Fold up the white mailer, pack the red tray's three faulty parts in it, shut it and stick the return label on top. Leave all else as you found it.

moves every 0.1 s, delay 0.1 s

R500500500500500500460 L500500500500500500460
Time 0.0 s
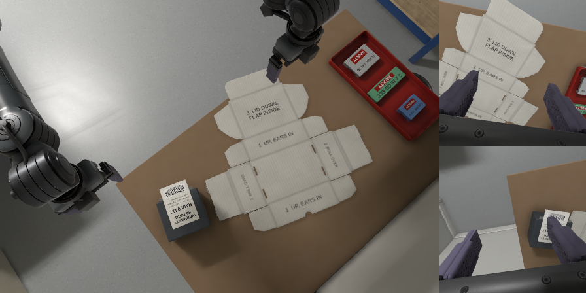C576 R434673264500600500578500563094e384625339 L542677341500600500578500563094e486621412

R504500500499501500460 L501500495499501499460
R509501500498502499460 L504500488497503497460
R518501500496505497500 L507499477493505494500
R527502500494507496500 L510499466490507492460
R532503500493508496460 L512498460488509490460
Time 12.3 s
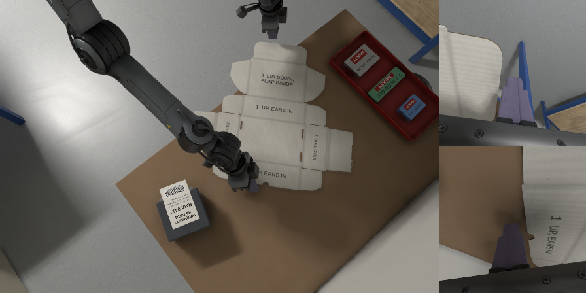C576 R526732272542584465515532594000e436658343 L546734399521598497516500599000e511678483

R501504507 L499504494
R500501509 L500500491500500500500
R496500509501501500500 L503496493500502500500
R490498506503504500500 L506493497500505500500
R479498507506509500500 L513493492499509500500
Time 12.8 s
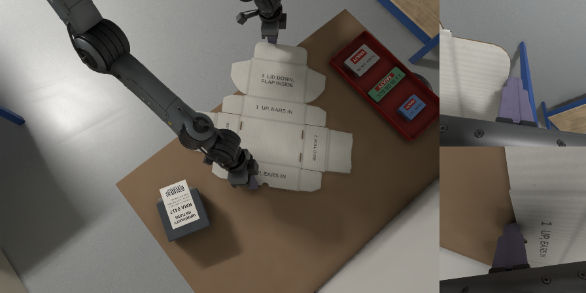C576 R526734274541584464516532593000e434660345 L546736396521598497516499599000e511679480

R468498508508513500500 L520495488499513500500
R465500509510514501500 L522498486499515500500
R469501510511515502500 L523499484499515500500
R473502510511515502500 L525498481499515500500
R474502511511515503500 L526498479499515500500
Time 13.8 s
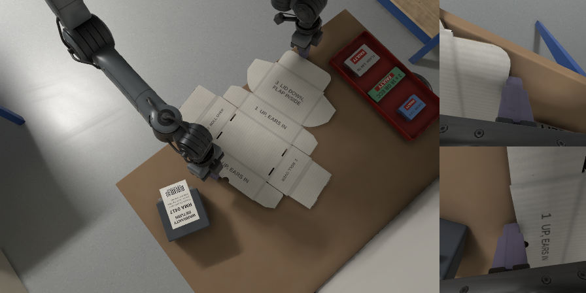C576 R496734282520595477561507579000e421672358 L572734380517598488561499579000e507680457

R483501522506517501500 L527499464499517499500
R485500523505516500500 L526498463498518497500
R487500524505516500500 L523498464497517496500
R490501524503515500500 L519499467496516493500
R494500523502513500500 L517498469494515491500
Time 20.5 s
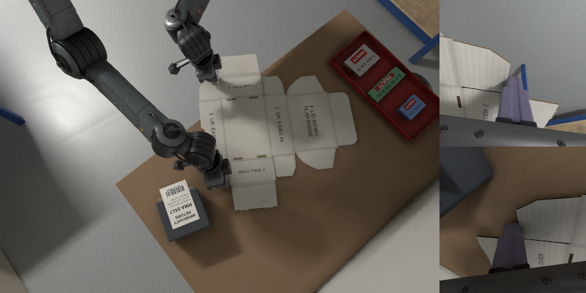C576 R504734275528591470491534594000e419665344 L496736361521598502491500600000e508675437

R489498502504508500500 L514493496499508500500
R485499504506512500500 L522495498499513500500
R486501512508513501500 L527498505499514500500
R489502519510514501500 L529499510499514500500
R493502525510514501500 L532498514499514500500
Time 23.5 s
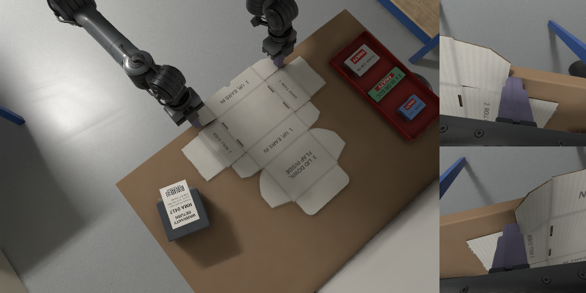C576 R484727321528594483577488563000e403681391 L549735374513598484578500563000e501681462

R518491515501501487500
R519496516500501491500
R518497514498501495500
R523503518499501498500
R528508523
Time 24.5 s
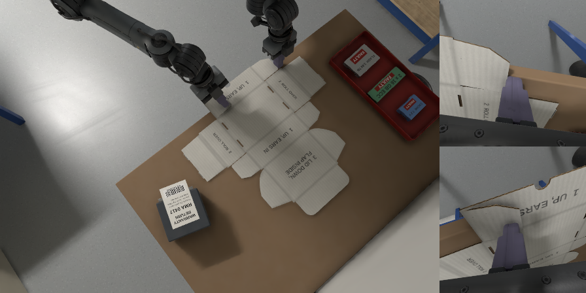C576 R505732338544588481575476562000e403681394 L549735374513598484578500563000e500681462

Le503501504
hold
Le505500504
hold
L498502497
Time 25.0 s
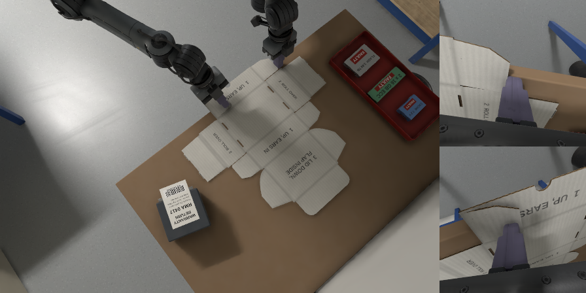C576 R505732338544588482575475562000e403681394 L549735374513598484578500563000e502681464

L495503496
L494499495498499499500
L493491495495499499500e500501508
L491483493491500500500e488501508
L490481493488501503500e468501501
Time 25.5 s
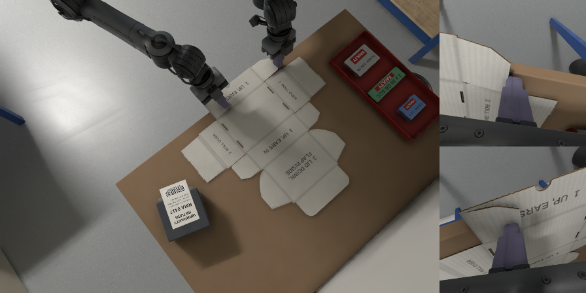C576 R505732338544588481575476562000e403681394 L548733373515597480577501564000e503681466

L488483491486501505500e454499493
L486486490485500505500e449496487
L484489489487499504500e455494487
L482493488490499502500e471495494
L484494488493499500500e490498504
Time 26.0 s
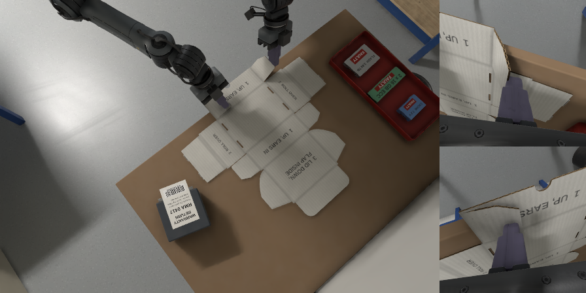C576 R505732338544588481575476562000e403681394 L542725368509590458575521562000e483679463

L484497488496500500500e505501510
L480502485498500500500e513503510
L474507479e516503506
L471513477e516502500
L476516481e511501496
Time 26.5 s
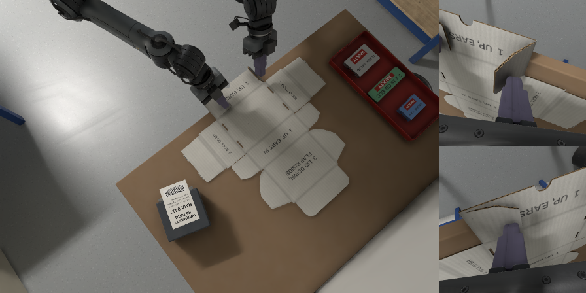C576 R505732338544588481575476562000e403681394 L531726359510588453575524562000e486680467

L484517487
L492517494
L498513499
L500508501
hold
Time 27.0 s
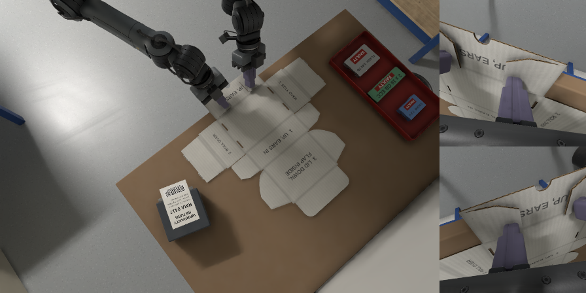C576 R505732338544588481575476562000e403681394 L525732354510588453575524561000e489680465

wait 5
R499498502 L501498503
R497478500499500501500 L504478506501500498500
R495459495497500502500 L510459506502500496500
R495455488494500504500 L515455503503500493500
R496465478493500506500 L522465500504500492500
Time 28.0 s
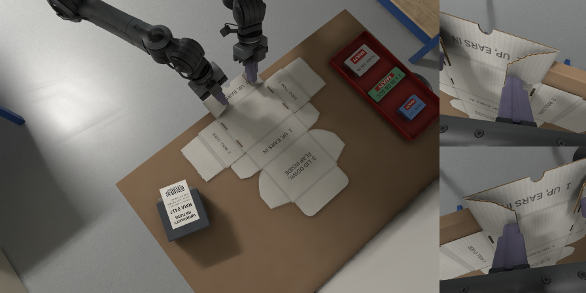C576 R504723337542588480575478562000e401681392 L527723356513588455576521562000e493681467

R496480466495500507500 L533480498506500494500
R497492457497500507500 L543491495507500496500
R499498452499500508500 L548498492507500497500
R500501450499500507500 L549502491507500498500
R501504450500500506500 L549505490506500499500
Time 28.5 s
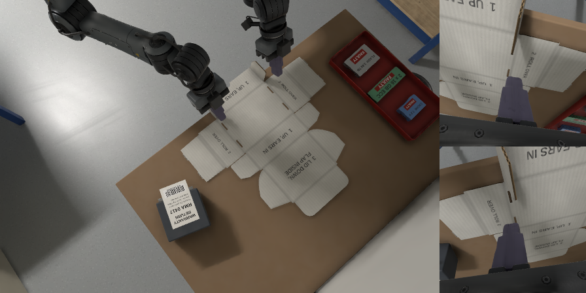C576 R502713318531591472577493563000e408680377 L546713354522591464577506563000e508680459

R503509453501500506500 L546509487505500500500
R507514455502500505500 L543514484505500500500
R511518457502500504500 L540517481505500501500
R512520459502500503500 L538519481504500502500
R511518466502500502500 L531518483503500502500
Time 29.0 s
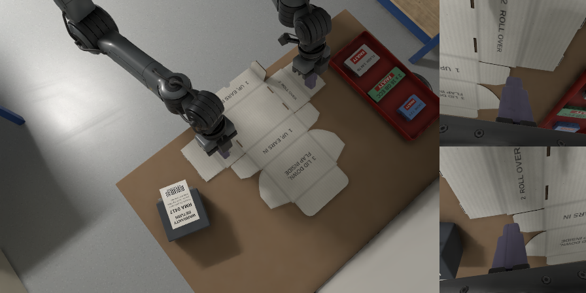C576 R505719292521594475577499564000e424674364 L571719346522594474577500563000e517674440

R508513476502500502500 L521513488502500502500
R504508487 L512508494
hold
L500501500
hold
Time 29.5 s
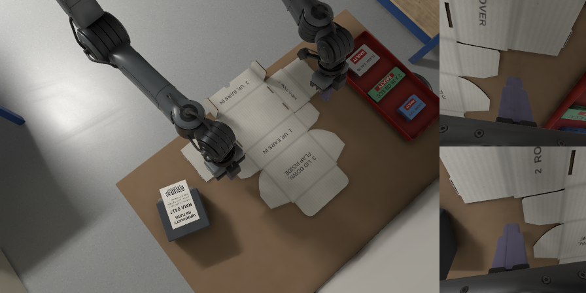C576 R509725281519596478577500564000e432667354 L581725340519596477577500563000e523668430

hold
hold
R501508500501500500500 L499508500501500501500
R501516500502500501500 L498516499
R502520500502500502500 L497520497502500501500
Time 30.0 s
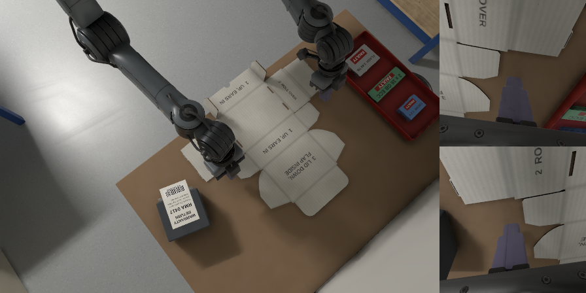C576 R509726281519596478577500564000e432667354 L581726340518596478577500563000e523667429

R502521500 L497522497502500501500
R502516501501500501500 L497517497
R503510503 L497510498
R505505505 L495504496
R508502506 L492502494
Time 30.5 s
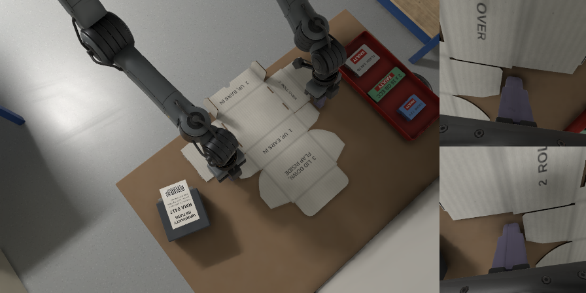C576 R510735281516597480577500563000e436664352 L580735339517596480577499563000e524665426

R507502506 L491495493498500501500
L492487495497500502500
L493481494494500504500
L491483492491500507500
L488486491489500509500
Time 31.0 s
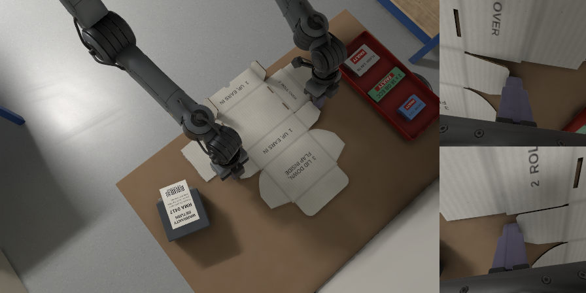C576 R512735282516597480577501563000e436663352 L578730337515596476577504564000e522666426

L485488489490500508500
L482492487492501506500
L479496485494501504500
L483497487496499502500
L483500486
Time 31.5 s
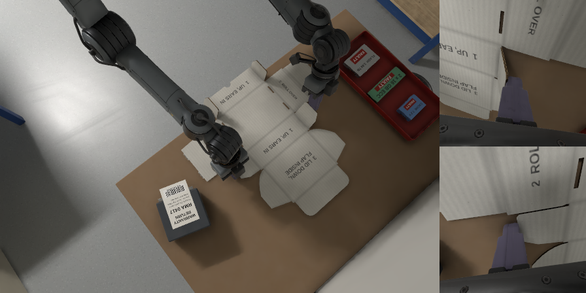C576 R512735282516597480577501564000e437663352 L570724331504592461576523561000e514668424

L476506481
L471511477
L474515479
L480517484
L489517492
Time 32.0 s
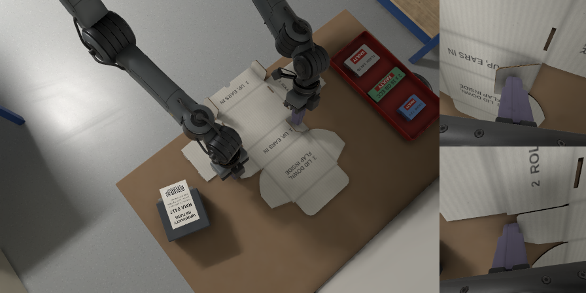C576 R512735282516597480577500564000e437663352 L558728321503592460575524562000e511666420

L496516498
R503502503 L500509500
R505501505500500499500
R505494506500500498500 L499508503
R506486506501499496500
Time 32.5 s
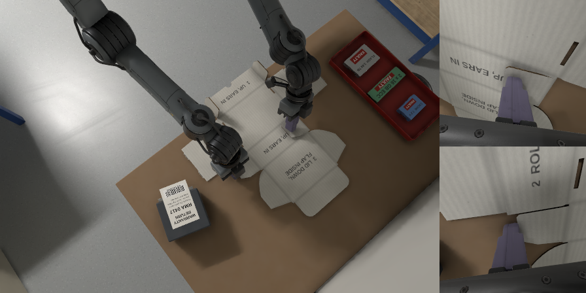C576 R512735283516597480577501563000e437663352 L555732318504591460575524562000e511664418

R508482508504499492500
R510483509506500489500
R512486511506500488500
R514489513506500488500
R516493516505500490500
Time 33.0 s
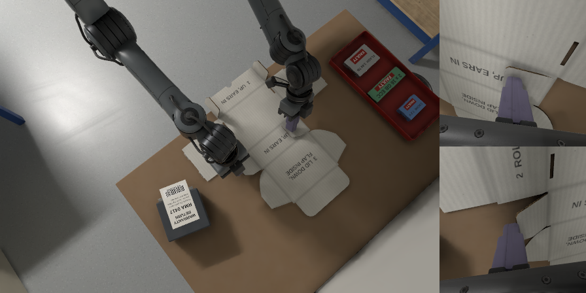C576 R515726284529595485577486563000e437666358 L556732318504591460575524562000e511664418

R518497519503500493500
R516497515
R516500515
R523506520
R527511525
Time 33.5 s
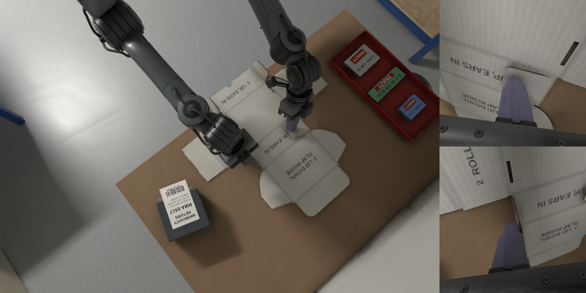C576 R524724292538592490575476562000e440667363 L556732318504591460575524562000e511664418

R525516523
R520518518
R511517510
R502516504
R498510500
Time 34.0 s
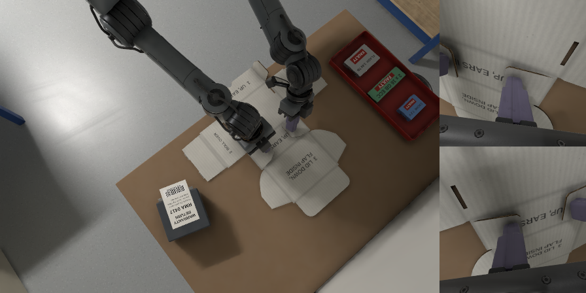C576 R536732302538592490575476562000e445664364 L556732318504591459575524562000e511664418

hold
hold
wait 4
R497504500 L498505503
R495489497 L499490504501500500500
R492471495498500501500 L501472506501500499500
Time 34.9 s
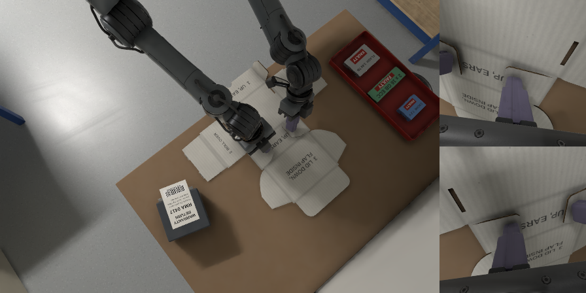C576 R536732302538592490575476562000e445664364 L556732318503592460575524562000e511664418

R492460493495500502500 L505459504502500495500
R494461494494501504500 L507461504503500493500
R496471496495501504500 L505471503503500494500
R498482499496500502500 L502482502502500496500
R498492500498500501500 L500492501
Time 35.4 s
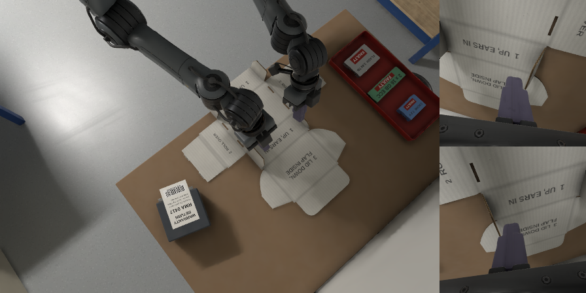C576 R532714300534592482576484563000e442666364 L558714321512592464577515563000e511667422

L500498501
hold
hold
hold
R495500507 L498501506501500498540
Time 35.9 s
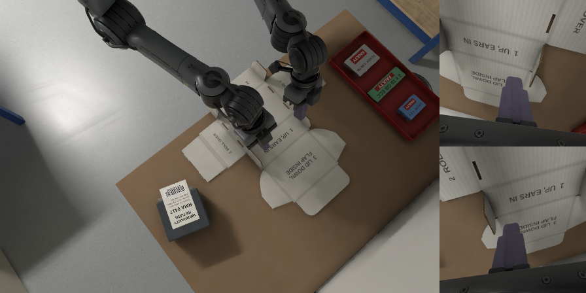C576 R532713300533592481576486563000e441666364 L558713321512592464577514563000e512667422

R489500517500500499500 L497502514502499497540
R481501530501500497500 L494504526503499495540
R475501540502500497500 L492504534504500494540
R474502545502500496500 L491506535505500494540
R476504545502500495500 L493508530505500495540
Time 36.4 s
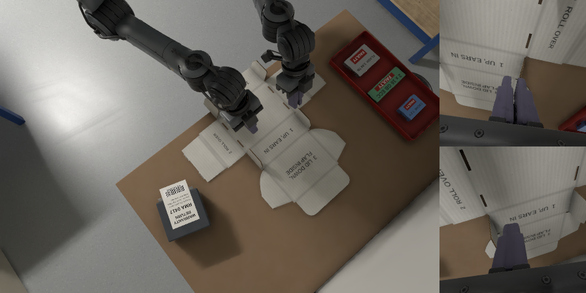C576 R523713314537591483576481563000e432674374 L555714333520593469577504564015e513672433

R480508545501500493500 L496512519504500498540
R484512547501501492500 L498517509504500500540
R487515548501502491500 L499519503504500502540
R489515548501502490500e461502535 L500520500504500503529
R489516548501502490500e461499532 L500520499504500503500
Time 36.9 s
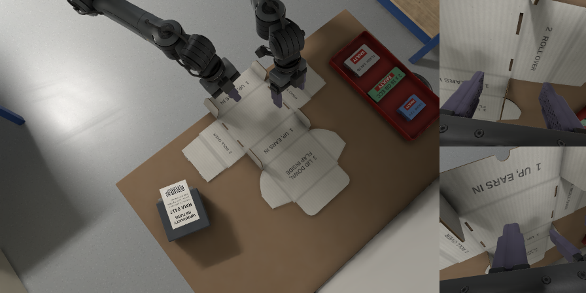C576 R513718340550585484573469561000e413680397 L553722340522595476577498564087e515674440

R489517547500502491500e464496532 L500520499504500503500
R492519544500501492500e471494529 L500518500504500503500
R496522538501501493500e479493522 L500517501503500503500
R501528527 L501514500502499502500
R506532517 L500511499502500502500
